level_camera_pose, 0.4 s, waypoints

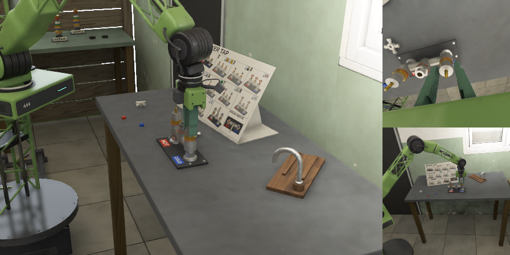R -1 528 1175, 0 100 0, 35 0 -94, 33. Base. Camera 616, 0 40 92, 100 0 0
R500632544500600500535500406033 B500500500

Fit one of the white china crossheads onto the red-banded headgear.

R500627544500600500535500406033
